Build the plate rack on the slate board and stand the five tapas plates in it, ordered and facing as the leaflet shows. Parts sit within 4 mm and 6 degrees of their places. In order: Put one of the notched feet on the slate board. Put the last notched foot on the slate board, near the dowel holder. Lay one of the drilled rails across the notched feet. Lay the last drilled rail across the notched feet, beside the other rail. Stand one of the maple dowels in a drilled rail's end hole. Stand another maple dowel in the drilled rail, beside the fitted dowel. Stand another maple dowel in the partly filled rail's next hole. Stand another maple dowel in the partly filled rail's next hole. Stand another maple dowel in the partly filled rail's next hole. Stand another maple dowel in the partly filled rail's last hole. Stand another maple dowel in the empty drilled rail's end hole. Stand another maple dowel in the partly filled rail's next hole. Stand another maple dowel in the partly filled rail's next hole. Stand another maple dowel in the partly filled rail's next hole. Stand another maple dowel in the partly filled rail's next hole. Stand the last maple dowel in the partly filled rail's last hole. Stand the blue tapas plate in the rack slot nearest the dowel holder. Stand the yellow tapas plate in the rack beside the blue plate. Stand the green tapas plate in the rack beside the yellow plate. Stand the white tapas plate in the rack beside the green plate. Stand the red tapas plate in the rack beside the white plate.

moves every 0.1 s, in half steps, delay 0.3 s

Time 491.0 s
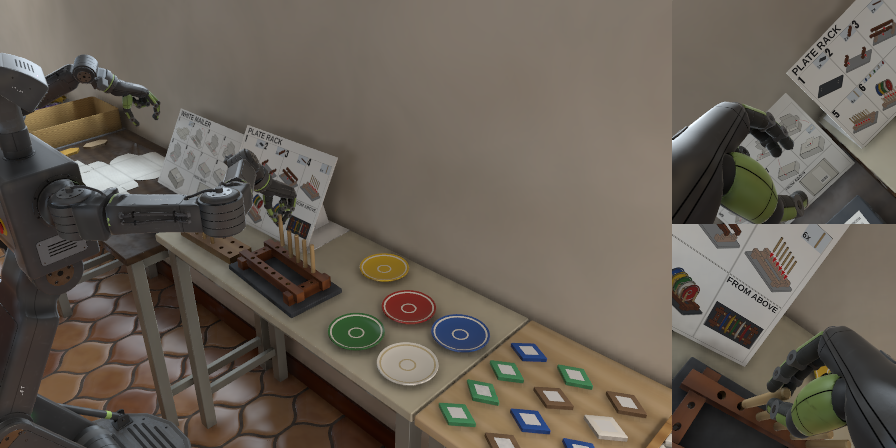C530 R455709627500600500577500564004t515535624i524553625m506555626r490541560l479540554e435653534 L347664709515598508414517452044t515483624i524424626m506424625r490460566l478461559e248651693

hold
R502504499
R502512499
R500516497
R500516497
R500516497
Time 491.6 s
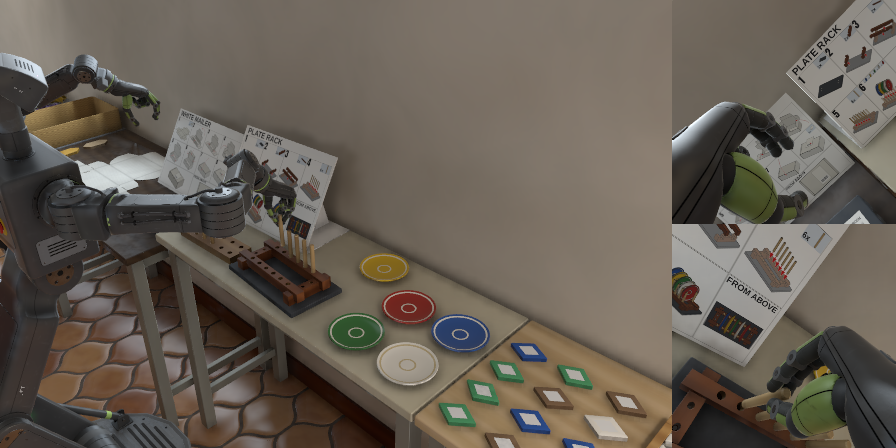C530 R455709627500600501577500564004t515535624i524553625m506555626r490541560l479540554e435653533 L346664709515598508414517452044t515483624i524424626m506424625r490460566l478461559e248651693

R499516498
R499516498
R499518498
R499518498
